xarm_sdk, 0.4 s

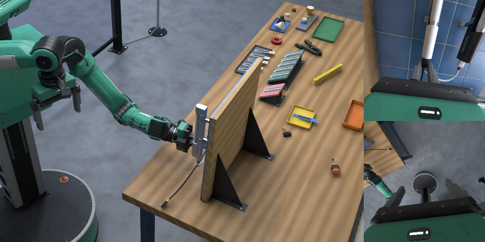R 589 -95 482, 0 0 -100, 0 -100 0, 110. L 726 413 150, 91 40 1, -1 -1 100, 17. Base. Camera 1502 -551 1324, -52 55 -65, 69 72 5
right.set_servo_cartesian([588.8, -95.5, 482.1, 179.9, 0.1, 0.0])
right.set_gripper_position(850)
left.set_servo_cartesian([726.3, 413.4, 149.6, 89.6, -0.2, 113.9])
left.set_gripper_position(131)
base.move(0.0, 0.0, 0.0)

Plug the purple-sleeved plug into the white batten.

right.set_servo_cartesian([588.9, -95.9, 482.1, 180.0, 0.1, 0.0])
left.set_servo_cartesian([723.3, 421.7, 149.6, 89.5, -0.2, 113.9])
left.set_gripper_position(0)
